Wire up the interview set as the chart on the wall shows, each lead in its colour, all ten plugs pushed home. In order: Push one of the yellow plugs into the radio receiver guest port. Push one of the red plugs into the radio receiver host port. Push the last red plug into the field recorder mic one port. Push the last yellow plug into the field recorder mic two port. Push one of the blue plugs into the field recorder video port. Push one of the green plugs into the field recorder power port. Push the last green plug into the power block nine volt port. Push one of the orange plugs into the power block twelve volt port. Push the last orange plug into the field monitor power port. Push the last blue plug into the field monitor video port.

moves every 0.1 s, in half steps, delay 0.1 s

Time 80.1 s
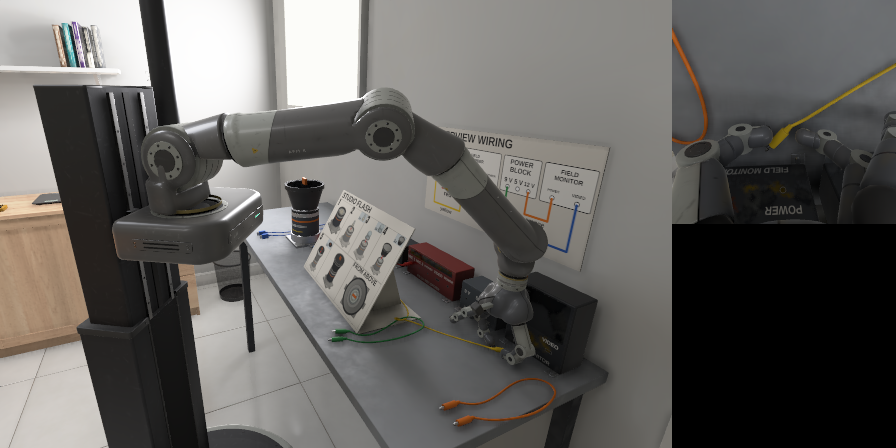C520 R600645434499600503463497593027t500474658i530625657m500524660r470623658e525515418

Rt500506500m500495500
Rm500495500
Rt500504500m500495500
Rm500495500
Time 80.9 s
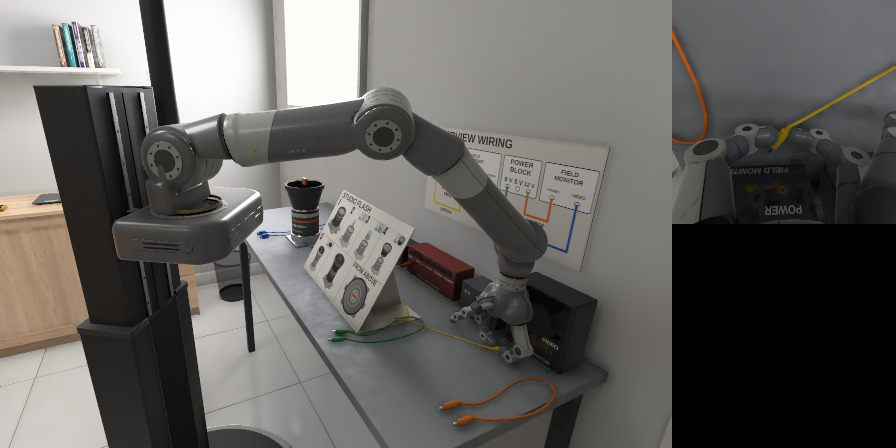C520 R600645434499600503463497593010t500481659i530625657m500515661r470623658e525515418

Rt500509494i500493506m500484490r500496503
Rt500514491i500493506m500477485r500493506
Ri500492506m500481488r500494505
Rt500513493i500492506m500481489r500494504
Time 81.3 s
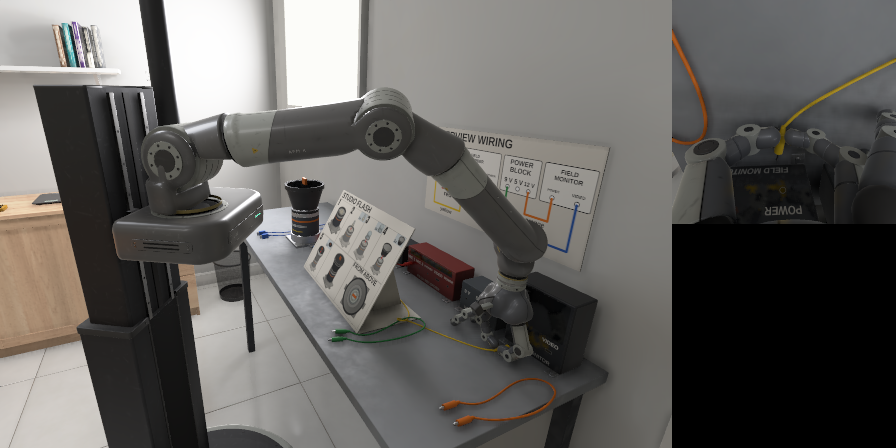C520 R600645434499600503463497593004t500484656i530618663m500511658r470615665e525515418

Rt500511495i500492506m500484492r500494504
Ri500492505m500484491r500494504
R501494499t500511494i500492505m500482489r500492505
R501488499t500513492i500492505m500480486r500492505
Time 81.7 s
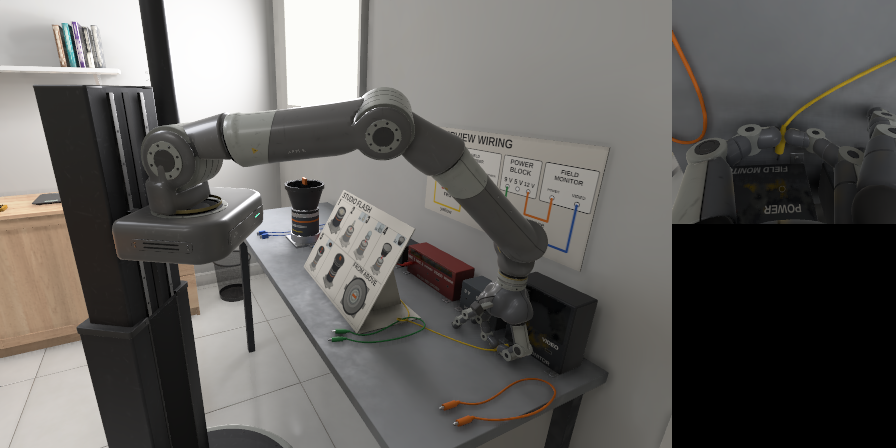C520 R600644435499600503463496593003t500484657i530609669m500511659r470610669e525514417

R500480500t500512492i500492505m500480487r500493504
R499474501t500509495i500492505m500485491r500493504
R500472500t500506496i500492504m500490494r500494503
R500474500i500495502r500495503
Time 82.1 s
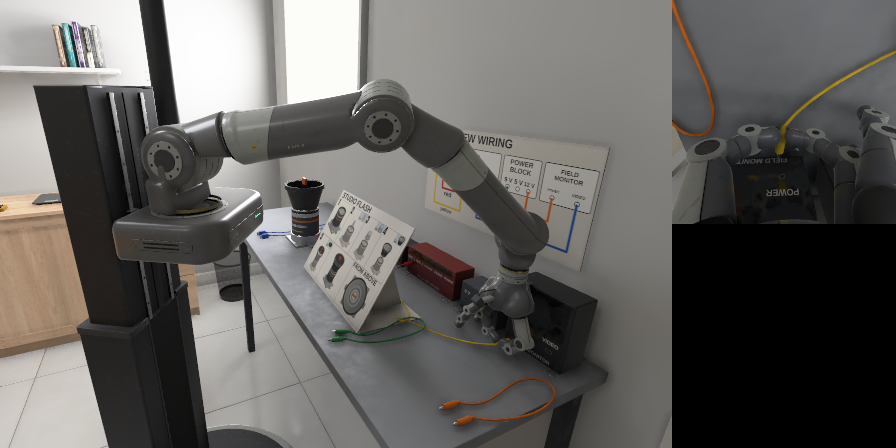C520 R600639434499600503463497593003t500484657i530600675m500511659r470601674e524510417

R500480500r500496502
R500488500i500497501
hold
hold
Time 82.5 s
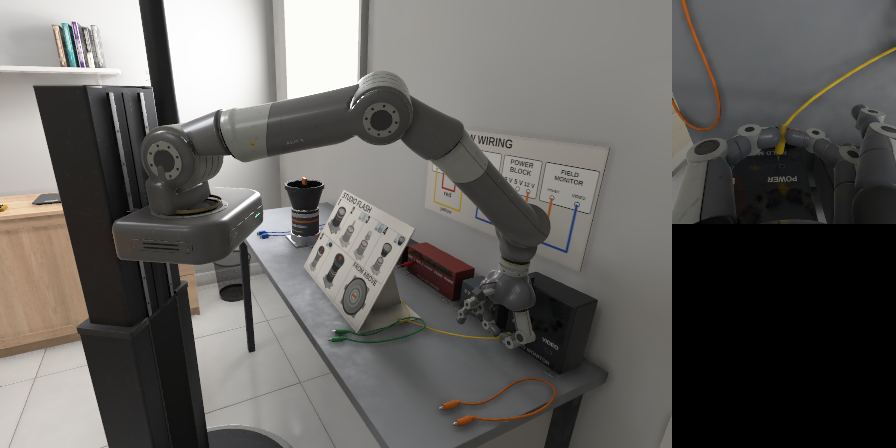C520 R600637434499600503463497593003t500484657i530595676m500511659r470597676e523508417

hold
Ri500514492r500514492
Ri500516491r500516490
Ri500516491r500516490
Ri500515489r500515489
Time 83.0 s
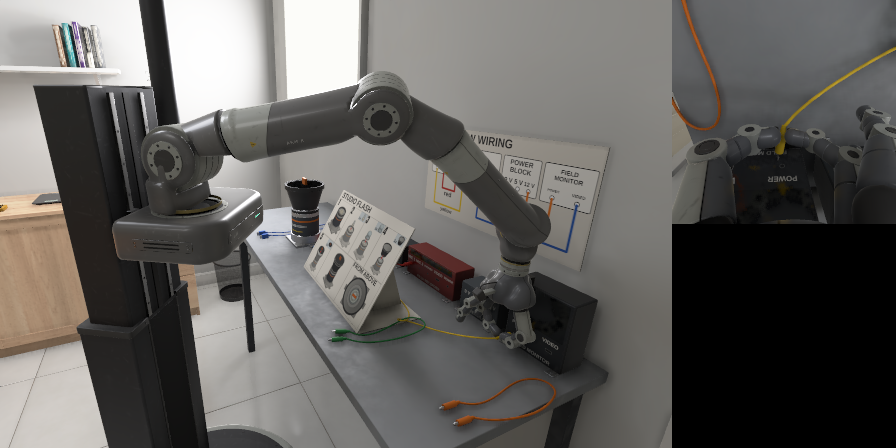C520 R600637434499600503463497593003t500484657i530607669m500511659r470610668e523508417

Ri500514490r500514489
Ri500511491r500510491
Ri500507495
Ri500504496r500503497
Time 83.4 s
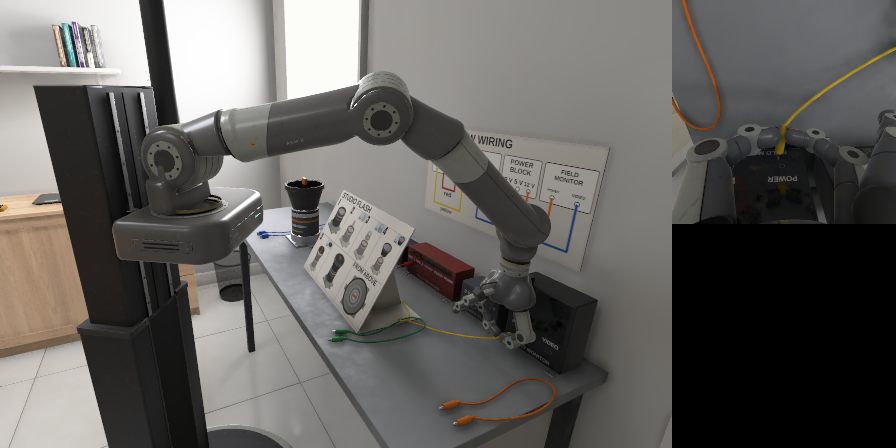C520 R600637434499600503463497593003t500484657i530623658m500511659r470624658e523508417

hold
hold
R495486509501498501500
R487474523504498501500
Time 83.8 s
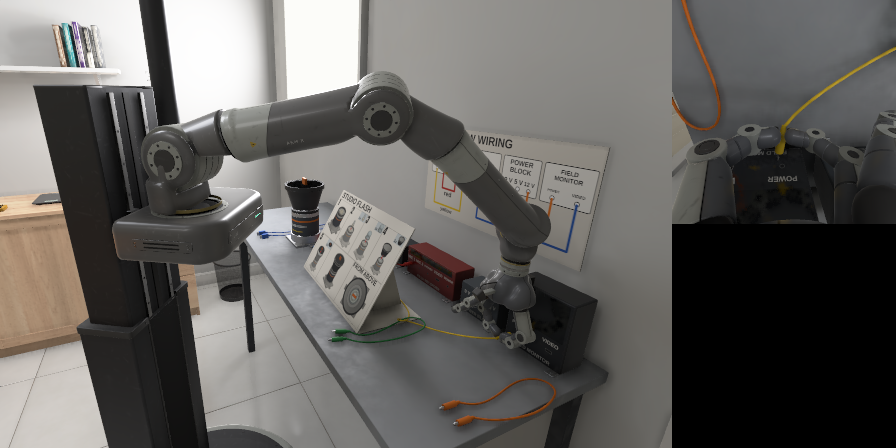C520 R600636435498600503463497593003t500484657i530621660m500511659r470625657e523507417

R474476544506496503500
R462486563507494504500
R457494580510494507500
R454500590512492508500
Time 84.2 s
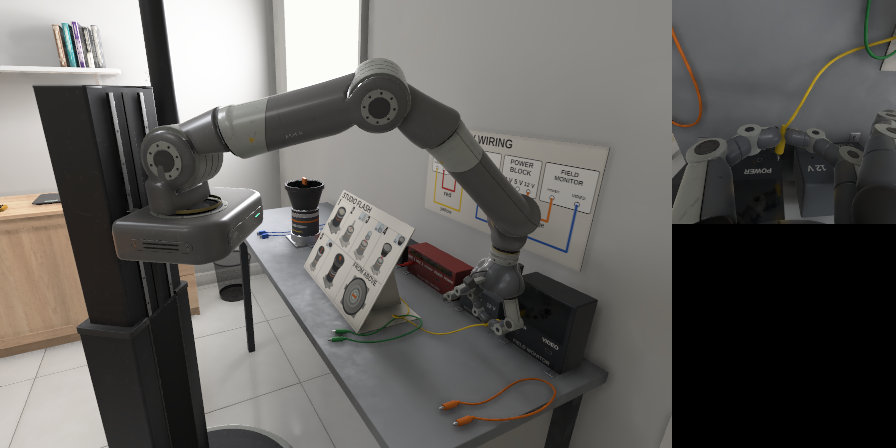C520 R594632446496600508459491591003t500484657i530621660m500511659r470625657e522502419

R451502593512492508500
R453502595512492508500
R453502595512492508500
R453504595512494508500
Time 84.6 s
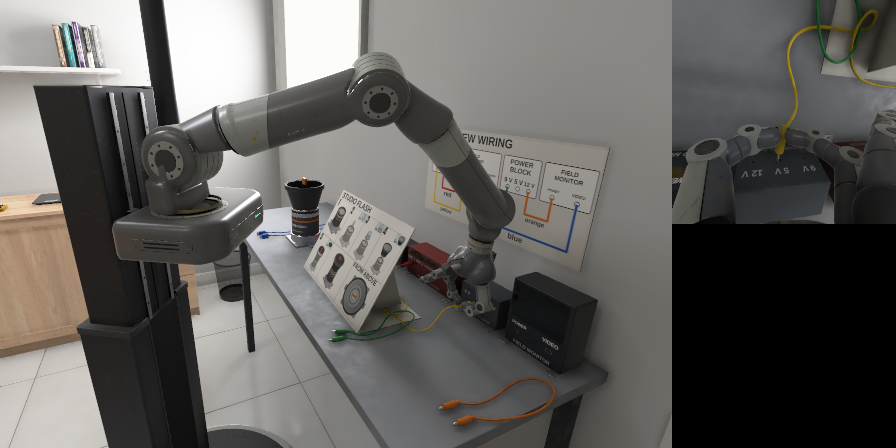C520 R583632467490598516455481587003t500484657i530621660m500511659r470625657e522501424

R454502596513494509500
R453502595513492509500
R453504595512494508500
R453506595512494508500
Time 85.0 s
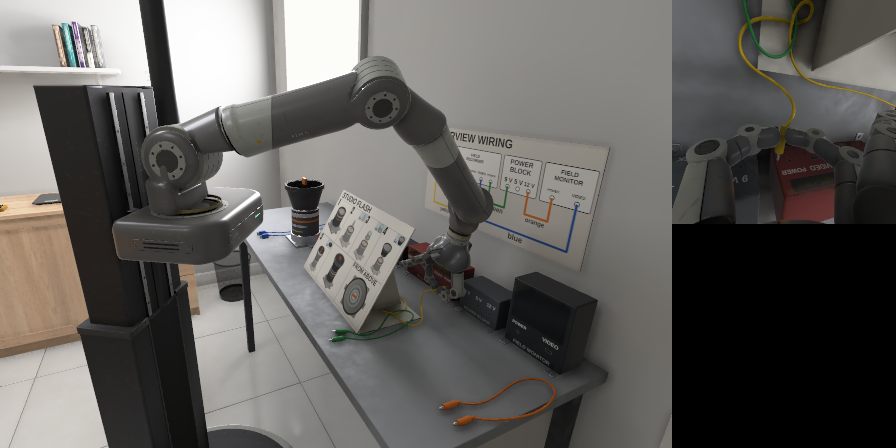C520 R572633489483596524452471583003t500484657i530621660m500511659r470625657e523503430

R453506595512494508500
R454506590512496508500
R461510586512496508500
R476512575510496507500
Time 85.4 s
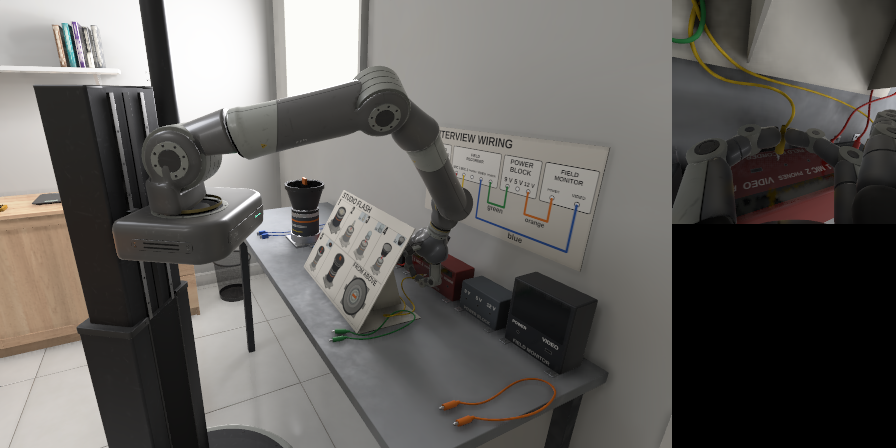C520 R562635510476592531451461578003t500484657i530621660m500511659r470625657e524508436

R492514557509498505500
R506512538
R508506518501500501500
hold
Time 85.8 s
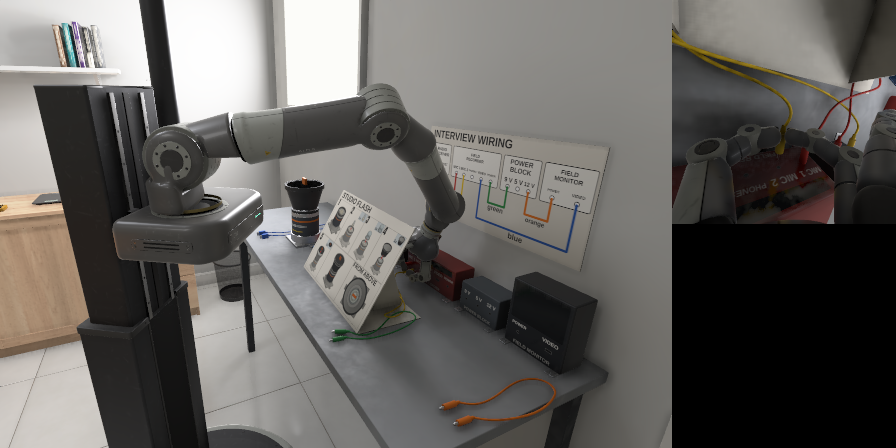C520 R560637521472590534451456575003t500484657i530621660m500511659r470625656e525515442

hold
R500498500501500499500
hold
hold
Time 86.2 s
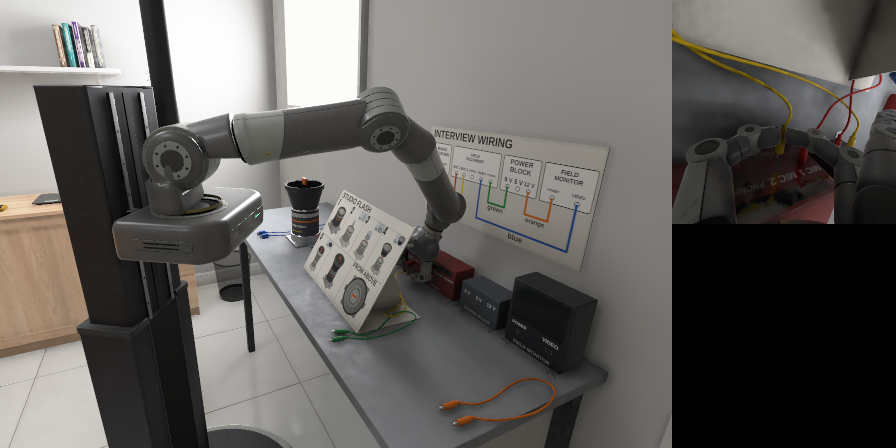C520 R561637522472590535451456575003t500484657i530621660m500511659r470625656e525515441

R499500499
R500500500
R504500501500498500500
R507500504
R507500504
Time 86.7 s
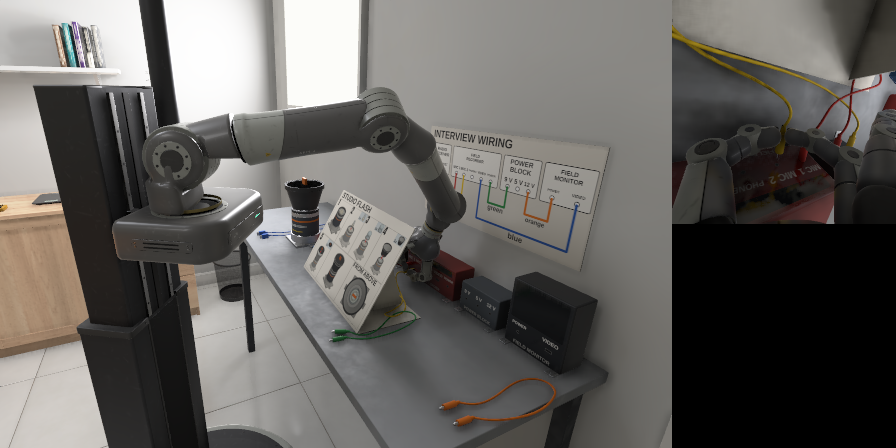C520 R561637522472590535450456575003t500484657i530621660m500511659r470625656e525516442

R507500504
R507500504
R510500504
R514498505
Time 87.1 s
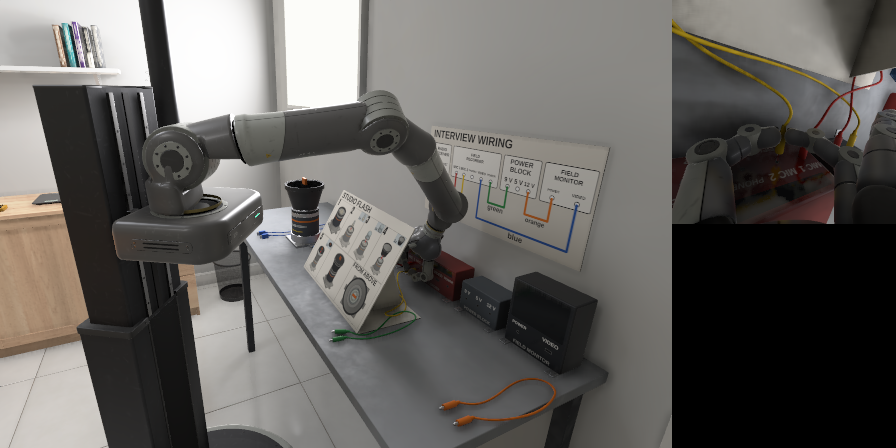C520 R562638523472590534450456575003t500484657i530621660m500511659r470625656e526517443

R516498506
hold
hold
hold
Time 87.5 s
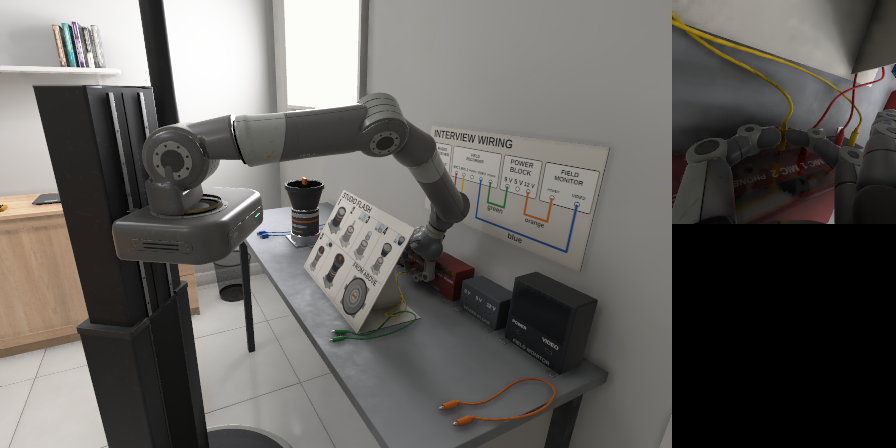C520 R563638523472590534450456575004t500484657i530621660m500511660r470625656e526518443

R500496500
R493496496
R488498495
R490500493
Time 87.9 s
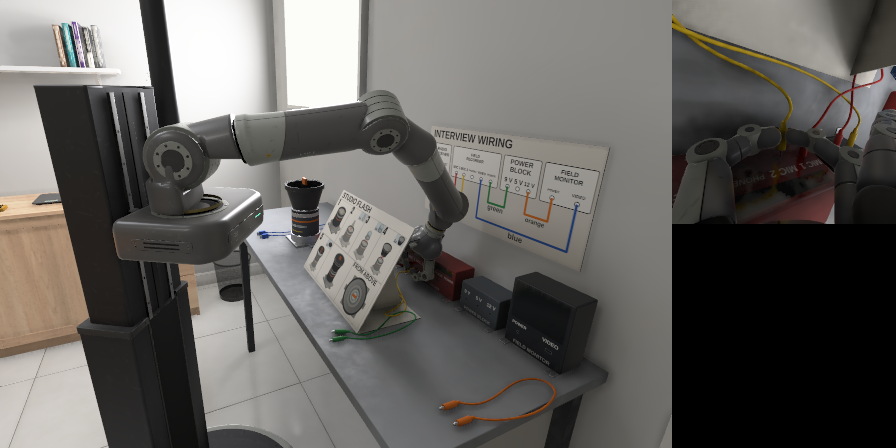C520 R562637522472590535450456575004t500484657i530621660m500511660r470625656e526516442

R493500496
R494500497
hold
hold
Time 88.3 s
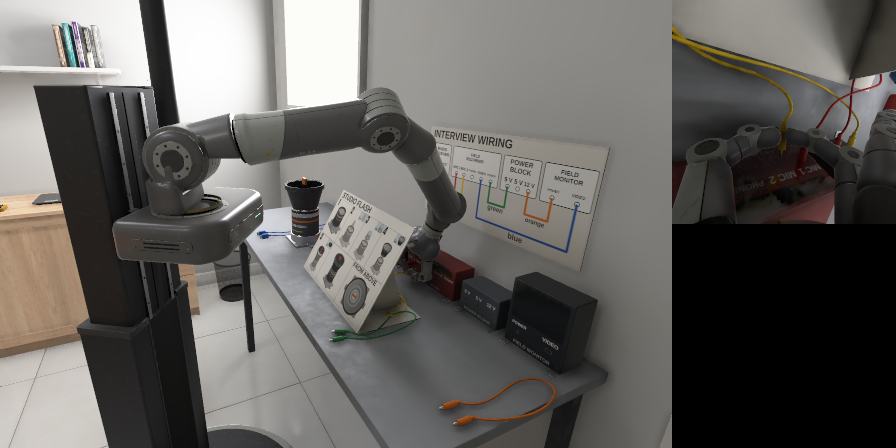C520 R561637522472590535450456575004t500484657i530621660m500511660r470625656e525515442

hold
R501500501501504499500
R503498500503508497500
R503498500503510497500
R504498501501512496500
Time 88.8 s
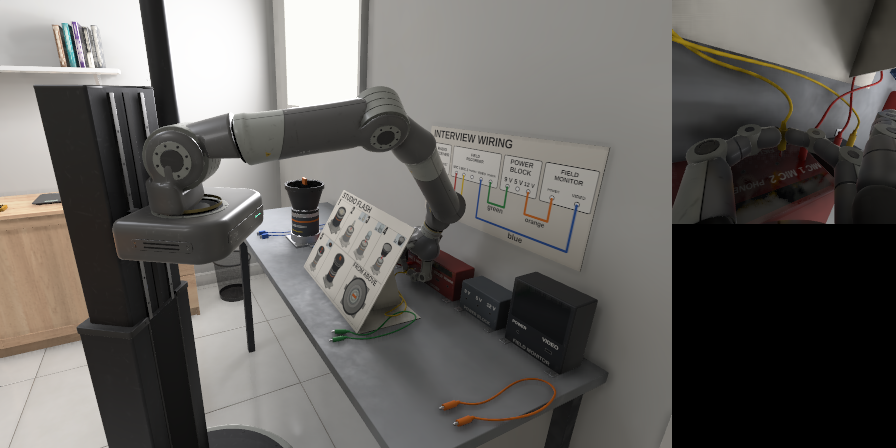C520 R561637522475590537453456576004t500484657i530621660m500511660r470625656e525514440

R504500501501512496500
R504498501504510496500
R504498501503506497500
R509500502
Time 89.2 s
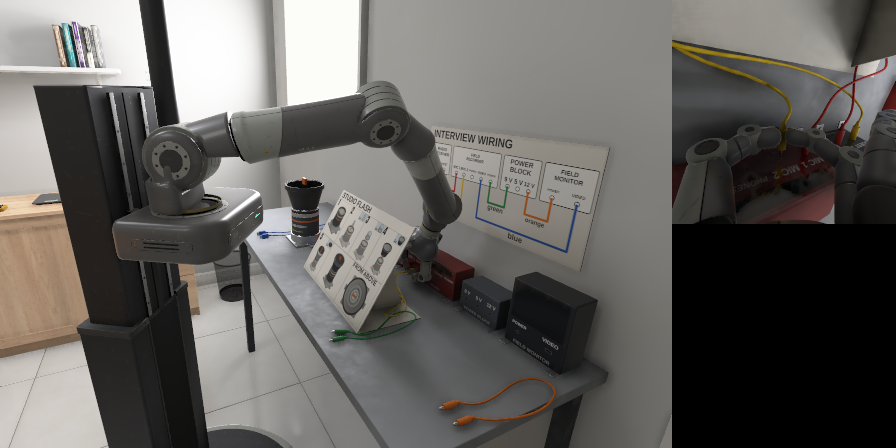C520 R563637522481590540458456579004t500484657i530621660m500511660r470625656e525512438

R509500505
R509500505
R507500504
R507498504
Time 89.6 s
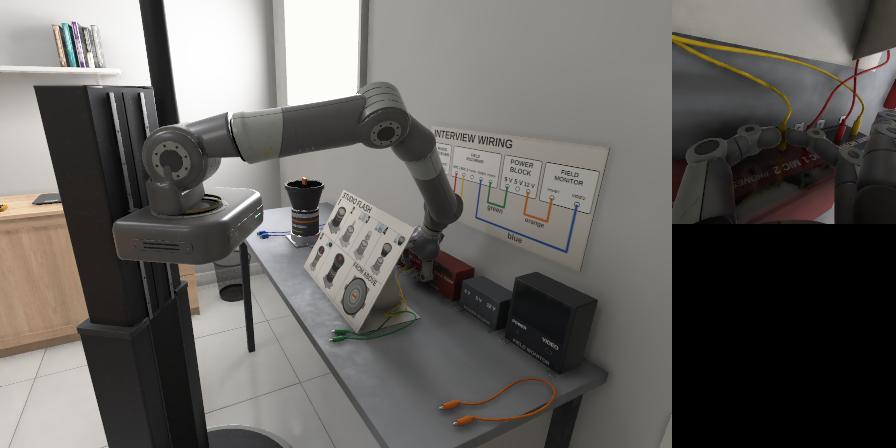C520 R564637523481590540458456579004t500484657i530621660m500511660r470625656e525513439

R507498504
hold
hold
R510500504
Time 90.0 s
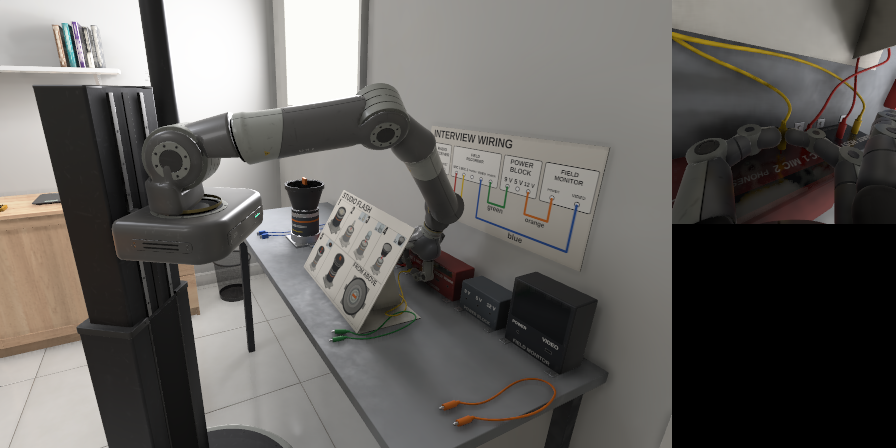C520 R565637523481590540458456579004t500484657i530621660m500511660r470625656e525513439

R513500506
R516498506
R516498506
R517498508
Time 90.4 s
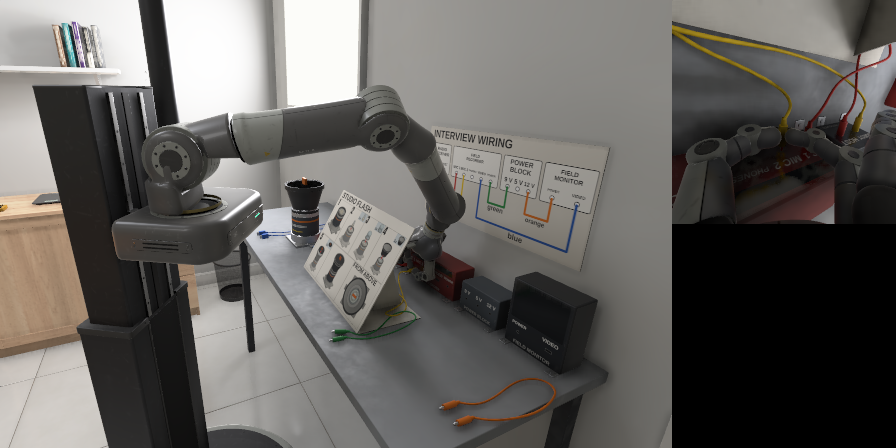C520 R566637524481590540458456579004t500484657i530621660m500511660r470625656e525515440

R517500508
R516500509
R515500508
hold
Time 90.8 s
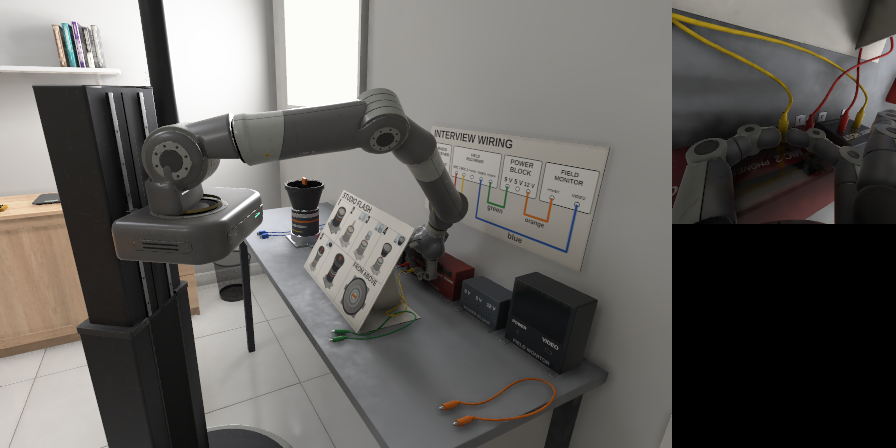C520 R568637525481590540458456579004t500484656i530621660m500511659r470625656e526516441

hold
R506500503t500505498i500504496m500492496r500502498
R501500501t500502499i500502499m500497498r500501499
Rt500499500i500501500m500501500r500501500
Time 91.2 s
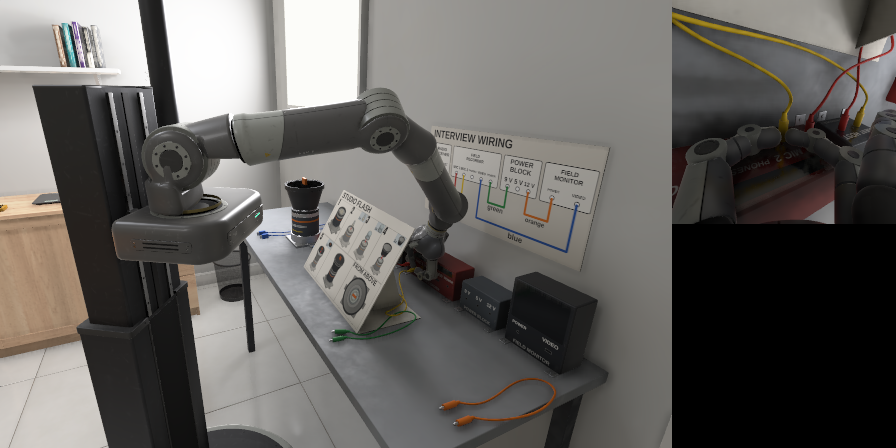C520 R568637525481590540458456579004t500484656i530621661m500512659r470625657e525515441

Rt500498500m500502500
Rt500496500m500503500
R500502500t500495500m500504500r500501500
R494502497501502496500t500492501i500502498m500508500r500499501
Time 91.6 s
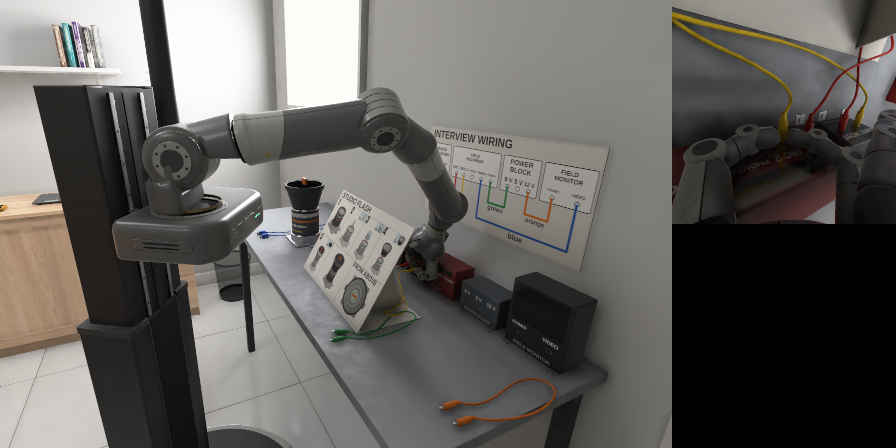C520 R568637525481590540458456579010t500481656i530621661m500515659r470625656e526515441

R490500493504506493500t500491502i500503497r500500501
R482500490507508490500t500495502m500505501
R480500490506510487500t500500501i500505496
R481500491505510488500
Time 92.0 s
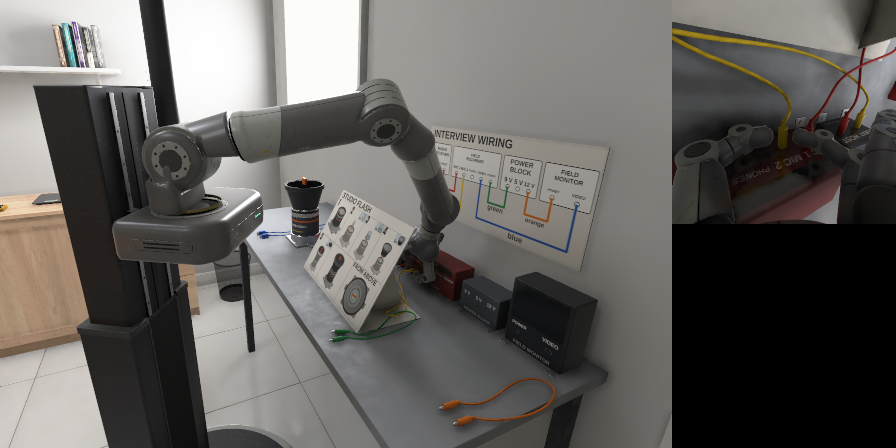C520 R565637523491589544460456580023t500474658i530621661m500521660r470625656e525509436

R483500492505508491500
R490498493
hold
R500500500500500500500
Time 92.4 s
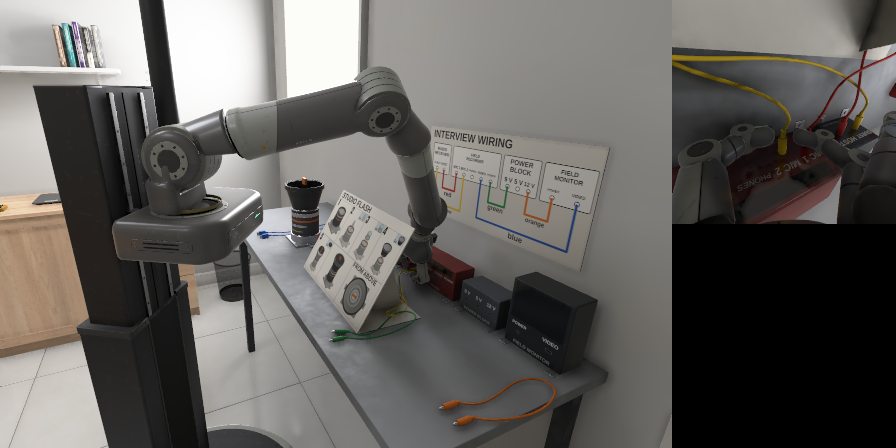C520 R563637522496588547461456581022t500476658i530625657m500521660r470625657e524506433

hold
hold
R496500499
R493500499
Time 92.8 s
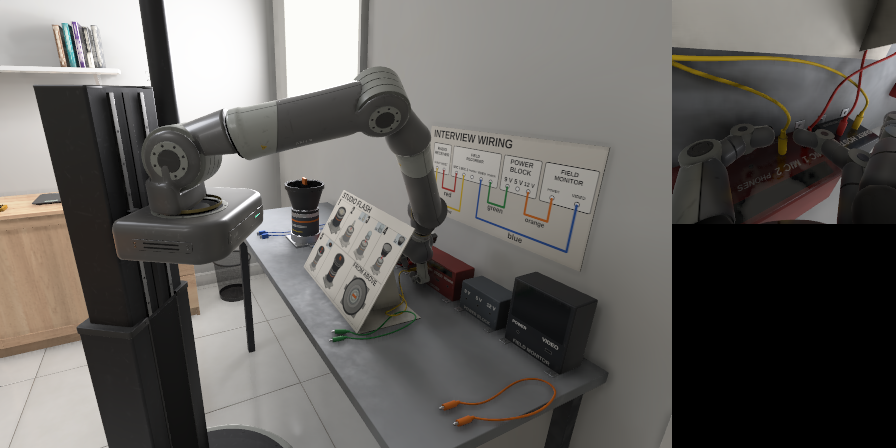C520 R562637522496588547461456581022t500476658i530625657m500521660r470625657e524506433

R496498499499502499500
hold
R501500501500500500500
hold
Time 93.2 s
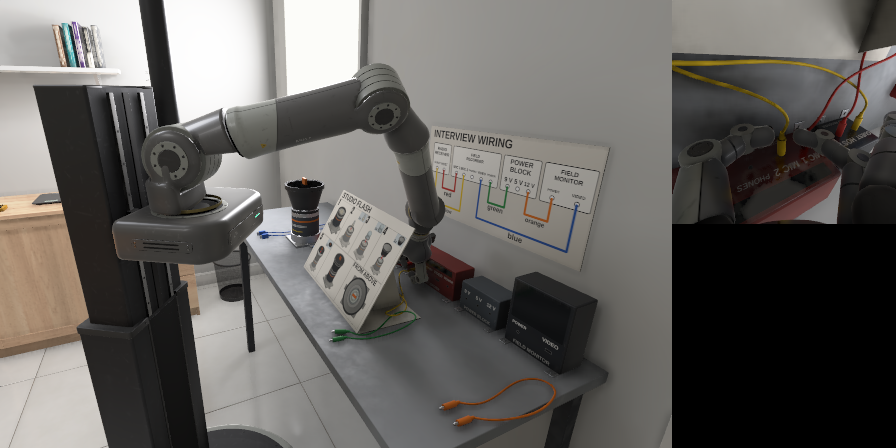C520 R562637522497589546461456581022t500476658i530625657m500521660r470625657e524505434

hold
Rt500505500m500496500
Rt500506500m500495500
Rm500495500
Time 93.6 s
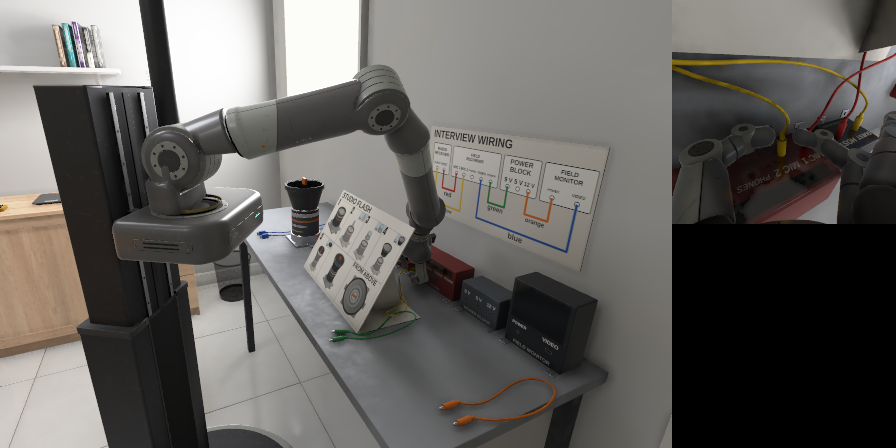C520 R562637522497589546461456581016t500479658i530625657m500519660r470625657e524505434

Rt500504500m500495500
Rt500503500m500495500
Rt500503500m500495500
Rt500504500m500495500
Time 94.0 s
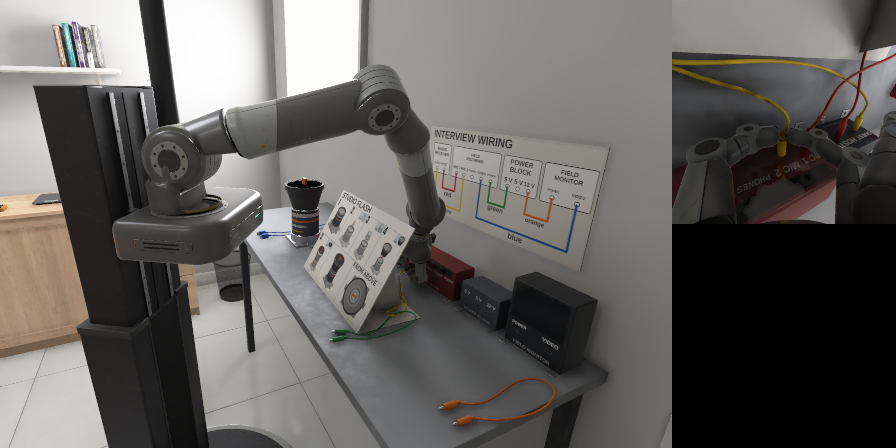C520 R562637522497589546461456581006t500483658i530625657m500513660r470625657e524505434

Rt500504500m500495500
Rt500505500m500495500
Rt500500499m500499499
R500498500t500504497i500497502m500493496r500497502
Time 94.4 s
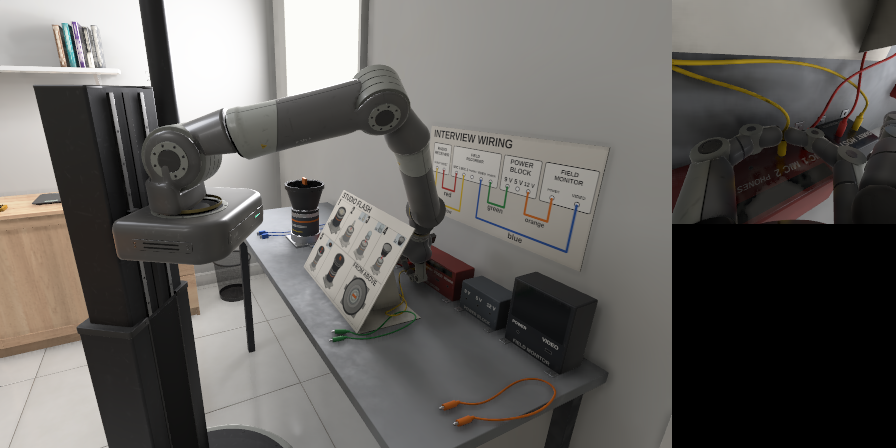C520 R562637522497589546461456581001t500486659i530625657m500510661r470625657e524505434

R500496497i500496503r500496504
R500494497i500495504r500495504
R500494497i500496504r500495504
Rt500505497i500496504m500493496
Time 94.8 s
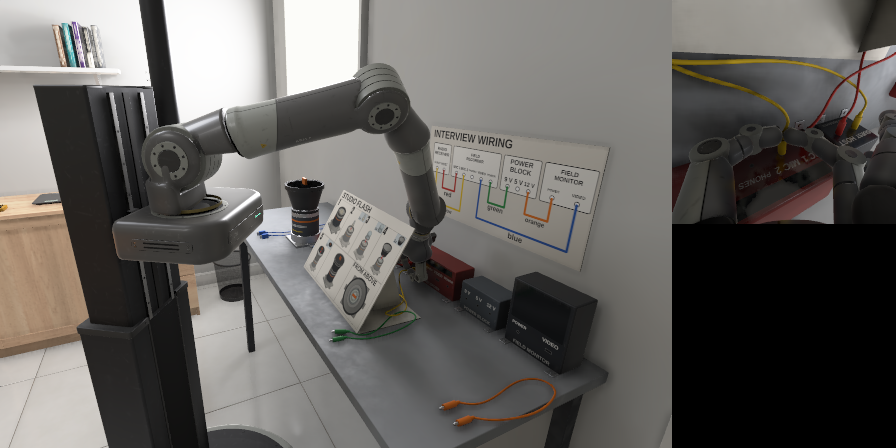C520 R562636522497589546461456581001t500486658i530620661m500509660r470619661e523505433

Ri500495504m500492496r500496503
R499500501t500506497i500499500m500491496
Ri500500499m500491495r500496503
Rt500507496i500497502m500490494
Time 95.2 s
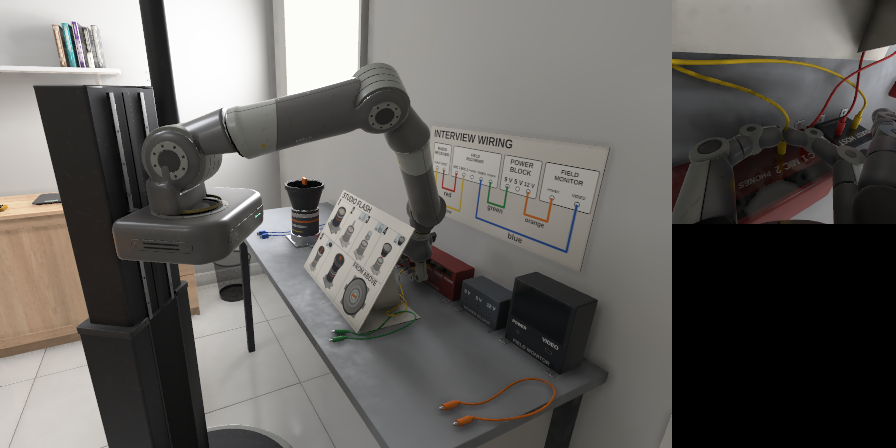C520 R562636522497589546461456581000t500486659i530617663m500509660r470616664e524505433

Ri500509493r500511491
Ri500509493
Ri500509493
hold
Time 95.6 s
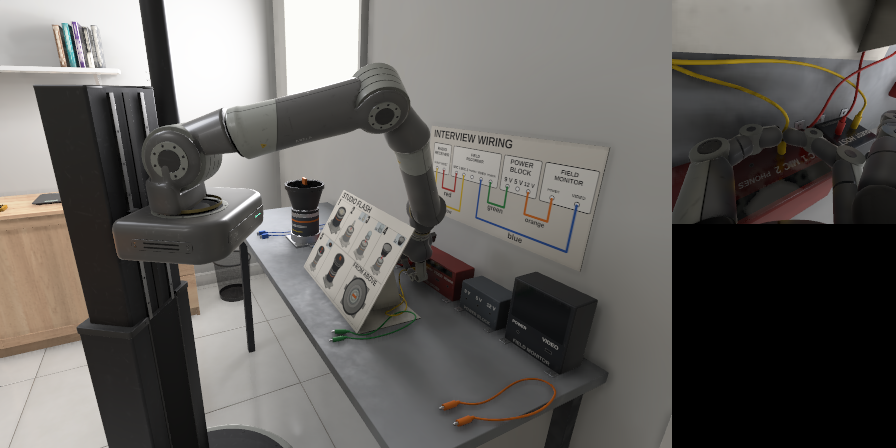C520 R562636522497589546461456581000t500486659i530625657m500509660r470625656e524505433

hold
Ri500502498
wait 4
R504498501
R507498504
R512498505
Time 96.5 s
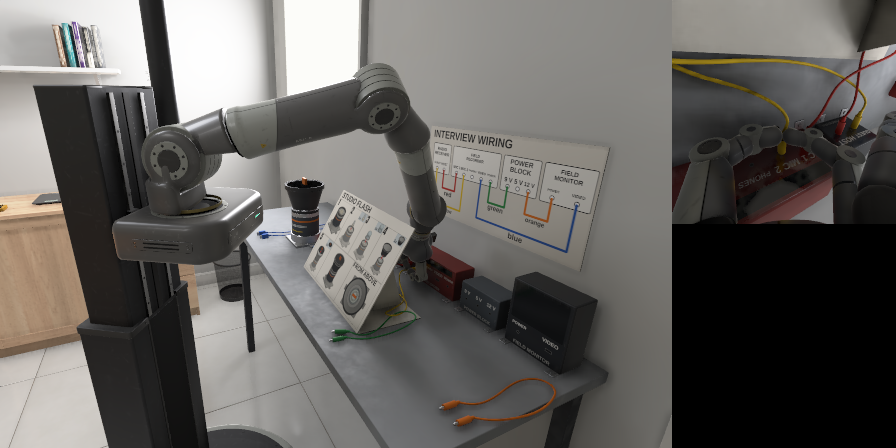C520 R562636522497589546461456581000t500486659i530625656m500509660r470626656e524505434

R514498505
R517498508
R520498507
R523496507
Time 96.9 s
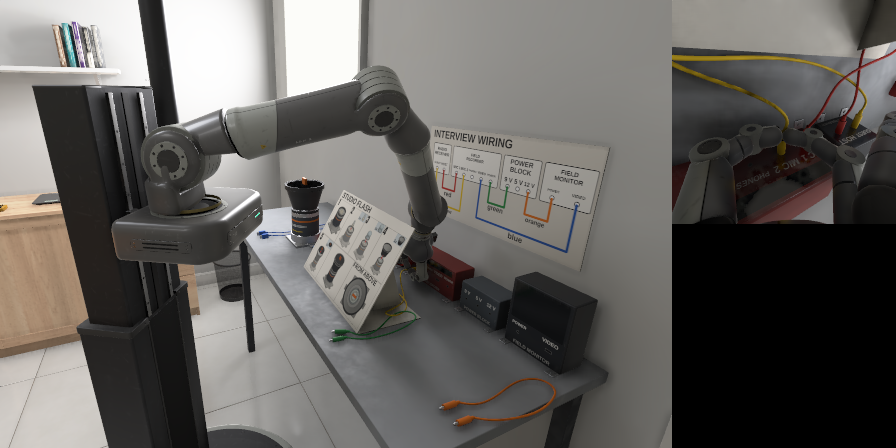C520 R563637523496589546462456581000t500486659i530625656m500508660r470626656e524506434

R523496507
hold
hold
R511496502t500498499i500499500m500506500r500498501
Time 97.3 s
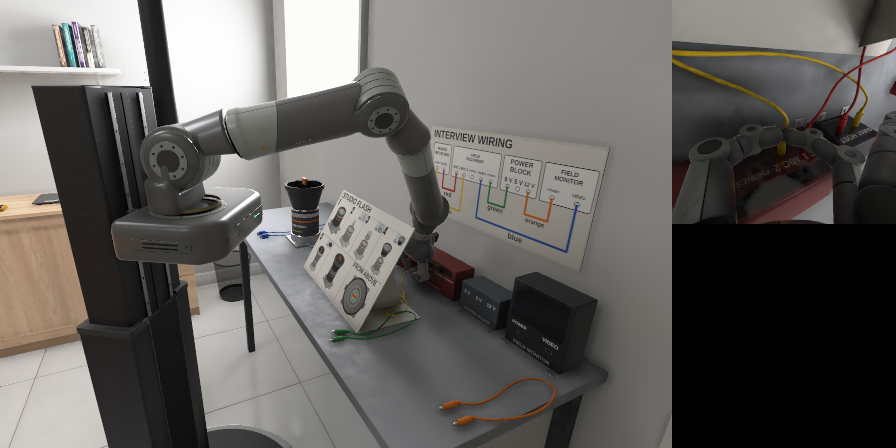C520 R564637523496589546462456581000t500486658i530625656m500508660r470626656e524507435

R504496498t500488500m500517500
R501496499t500483499i500501499m500522500r500499501
Ri500503497m500515500
Rt500494500i500503497m500505500
